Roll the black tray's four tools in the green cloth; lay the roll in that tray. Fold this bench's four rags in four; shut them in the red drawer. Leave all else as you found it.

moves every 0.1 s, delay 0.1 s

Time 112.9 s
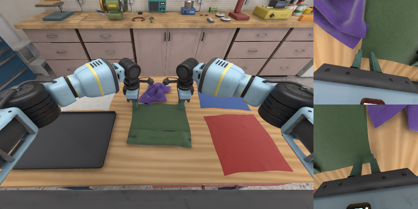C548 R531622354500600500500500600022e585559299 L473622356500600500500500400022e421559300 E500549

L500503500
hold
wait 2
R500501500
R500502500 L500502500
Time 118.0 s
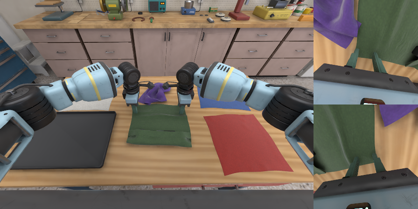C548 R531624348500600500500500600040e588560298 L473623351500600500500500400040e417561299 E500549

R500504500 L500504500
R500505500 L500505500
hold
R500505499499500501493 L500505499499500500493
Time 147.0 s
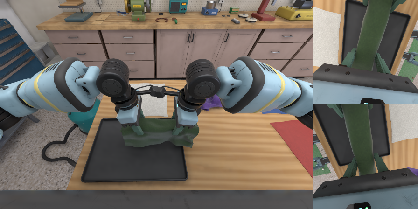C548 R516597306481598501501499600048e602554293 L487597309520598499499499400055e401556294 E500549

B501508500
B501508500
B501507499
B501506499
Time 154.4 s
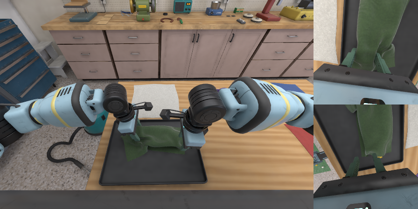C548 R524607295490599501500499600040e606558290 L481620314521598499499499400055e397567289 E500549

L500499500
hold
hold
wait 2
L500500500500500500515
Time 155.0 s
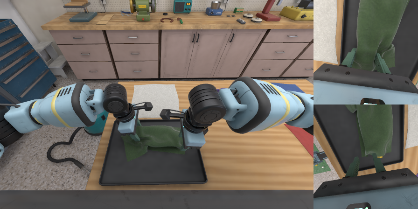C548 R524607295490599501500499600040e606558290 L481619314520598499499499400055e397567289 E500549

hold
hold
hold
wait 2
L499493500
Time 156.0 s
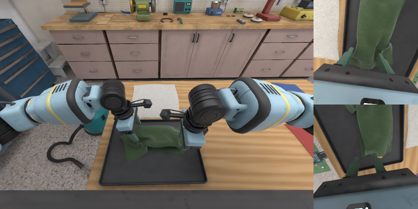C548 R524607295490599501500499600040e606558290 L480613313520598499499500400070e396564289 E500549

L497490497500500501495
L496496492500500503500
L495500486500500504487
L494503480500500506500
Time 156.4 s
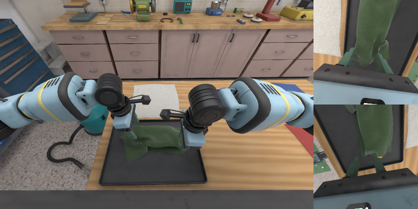C548 R524607295490599501501499600040e606558290 L478610310517599500499500400055e395562289 E500549

L493504476500499508491
L493504475500499509500
L494503476500499508494
L495503479500500507500
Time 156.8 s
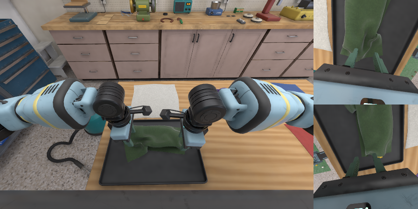C548 R524607295490599501501499600040e606558290 L476611301507600500500500400040e396562290 E500549

L496502484500500506500
L497501491
L499501497
hold
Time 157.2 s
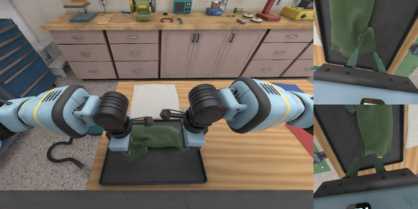C548 R524607295490599501501499600040e606558290 L474612295500600500500500400040e397562291 E500549

hold
R500503500500500499497 L501502500500496500500e501498501
R499506499500500497495 L501503499500491500500
R499509499500500496495 L502505499500487500500
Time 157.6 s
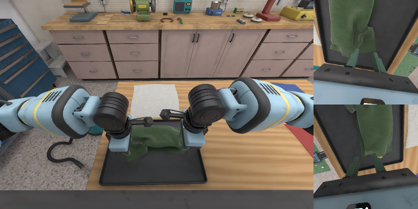C548 R523608295491600501500499600035e605559291 L474612295500600500504500400040e398562291 E500549

R498511499499500496495 L502507499500485500500
R499513498499500496495 L502508499500484500500
R499513499500500496497 L501508499500485500500
R499513499500499497500 L501508499500488500500
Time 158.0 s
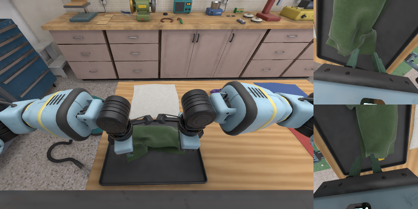C548 R523613294498600500500500600027e601561292 L475616294500600500529500404040e398565290 E500549

R499513499500499498500 L501508500500492500500
R500513500500500499500 L501509500500496500500
R500513500 L500509499
R500511500 L500508499
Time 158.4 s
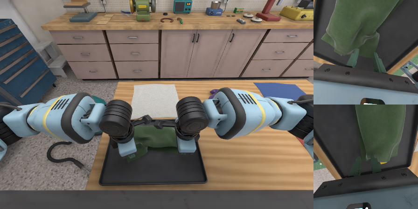C548 R523618294500600500500500600027e600564292 L476619294500600500536500407040e399567290 E500549

R500509500 L500506500
L500504500
R500502500
hold
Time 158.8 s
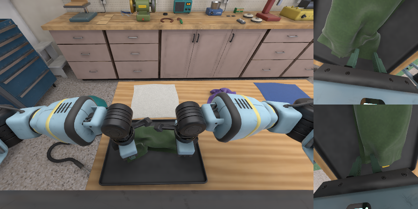C548 R523621294500600500500500600027e600565292 L476621294500600500536500407040e399568290 E500549

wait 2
R500501500 L500501500
R500503500 L500502500
R500504500 L500503500
R500503500 L500503500
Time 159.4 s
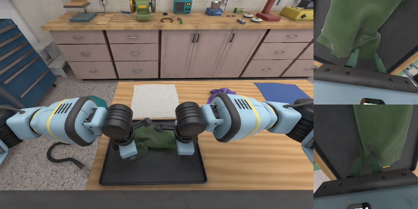C548 R523622294500600500500500600027e600566292 L475622294500600500536500407040e399569289 E500549

R500503500 L500504500
R500504500500500500496 L500503501500500500494
L500503501
R501503501499500500492 L500503501499500500490
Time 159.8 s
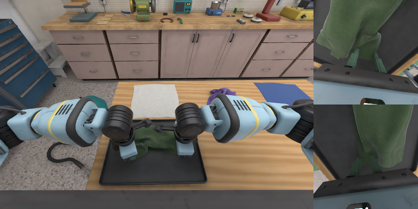C548 R523623295500600501500499600023e600566292 L475623295500600501536501407034e399569290 E500549

L500503501499500500490
R501503501499500500497 L499503501500500500492
hold
R500503501499500500497 L499502501499500500493
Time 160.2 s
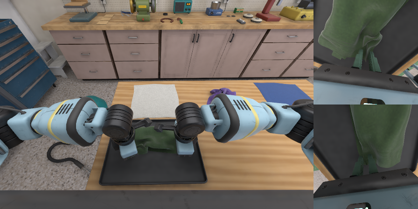C548 R523623295500600501500499600015e600566292 L475623295500600501536501407017e399569289 E500549

R500503502 L499503501
R501503502499500500493 L499503501500500500495
R501503504500500500494 L499503502500500500495
R501503506 L499503503
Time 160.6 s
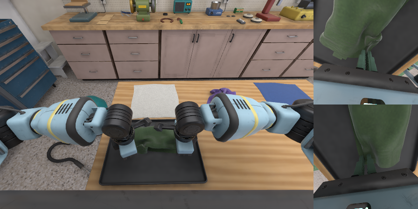C548 R523622296500600500500500600008e600566292 L475623295500600500536500407003e398569289 E500549

hold
hold
hold
hold
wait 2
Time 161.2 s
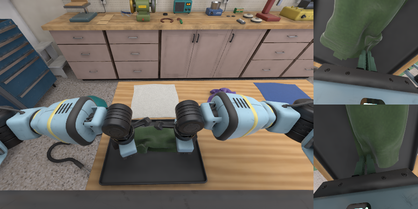C548 R523622297500600501500499600008e600565292 L475623296500600500536500407003e398569289 E500549

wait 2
R500503501 L499502501
hold
R500502501
L500501501
R500502501
R500501501
L500500501
R500501500
R500500500 L500498500
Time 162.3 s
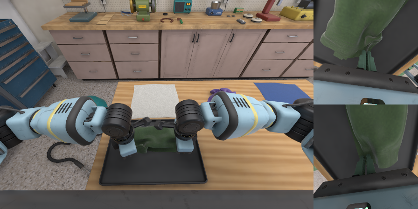C548 R523622297500600501500499600007e600565292 L475622296500600500536500407003e398569289 E500549

R500498500 L500497500
R500495500 L500495500
R500493500 L500493500
R500492500500500500495 L500491500
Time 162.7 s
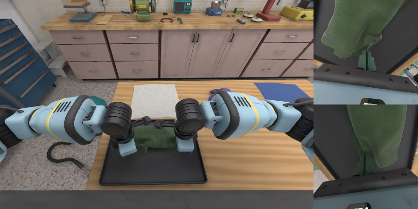C548 R523620297500600501500499600004e600564292 L475620296500600500536500407003e398568289 E500549

R500492500 L500492500
R500494500 L500495500
hold
hold
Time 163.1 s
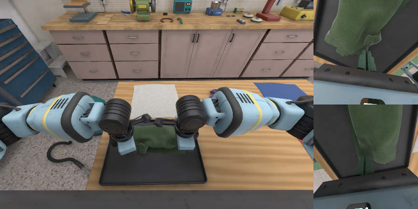C548 R523618297500600501500499600002e600563292 L475618296500600500536500407003e398567290 E500549

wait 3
R500497502 L500497502501501500500
R500494503501500501500 L499493504501502499500
R501490504502500501500 L499490506502503499500
R501487505503500501500 L499488508503504499500
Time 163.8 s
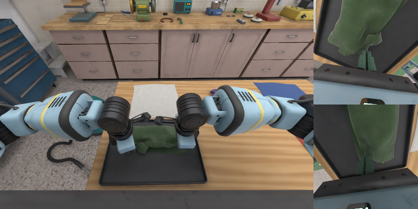C548 R523615298499600502500498600002e601562292 L475615297501600502534501406003e398565290 E500549

R501485507503500502500 L499485509504506499500
R502484508503500502500 L499483510504506498500
R502483508503500502500 L499483511504506498500
R502483508504500501500 L498484511503506499500
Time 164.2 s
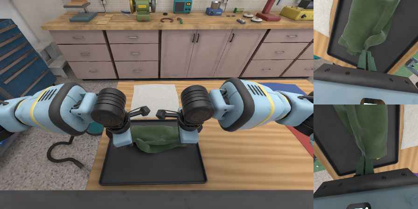C548 R523608301496600506500493600002e603558292 L474608301504600507525506403003e396561290 E500549

R502483508504500501500 L497483511503506499500
R502484509503500502500 L497484510504506499500
R503483510503500502500 L497483511504507499500
R505483512503500502500 L496483512504508500500
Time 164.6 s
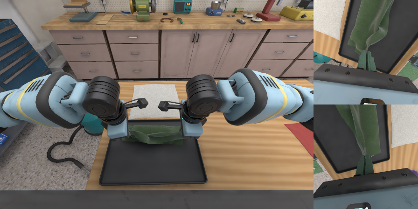C548 R524601305494599512500488599002e605555292 L473601306506599512516511402003e394557290 E500549

R505482513503500501500 L495482513504509500500
R504483512503500501500 L495483512504508500500
R504482511504500502500 L496483511504507499500
R504482509504500502500e507488497 L497483509504505499500
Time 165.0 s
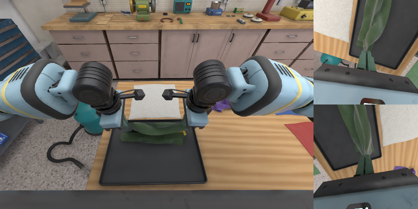C548 R526593310492598516500483599002e607551291 L471593311508598517504517402003e392553289 E500549

R503483505504500502500 L498484505504503499500
R502484503504501502500 L498484503504501499500
R501484502505501502500 L499483501505500498500e494489497
R501482502505500502500 L499483501505500498500
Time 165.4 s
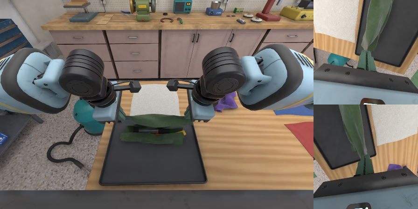C548 R527586312489597523502477597002e609547290 L470586313511597523502523403003e390549288 E500549

R500482501506500502500 L499483501506500498500
R500483501506500502500 L499483501506500497500
R501482501507500502500 L500482501506500497500
R501483501506500503500 L500483501506500498500
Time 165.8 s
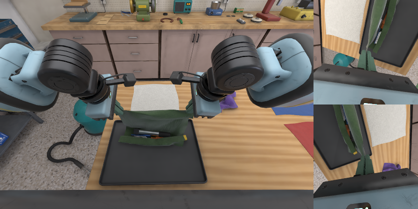C548 R528578312485593533502467595002e611544289 L470578313515593533503533406003e388546287 E500549

R500484501506500503500 L500484501506500498500
R500485501506500502500 L500485501506500498500
R500487501505500502500 L500487501505500498500
R500488501505500502500 L500489501505500498500
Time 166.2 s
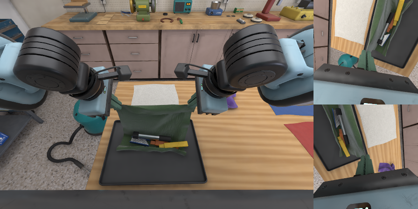C548 R528573313482590539503461592002e613541288 L470572314517590539504539408003e386543286 E500549

R500491501504500501500 L500492501504500498500
R500494500503500501500 L500494500
R500497500 L500496500501500500500
hold
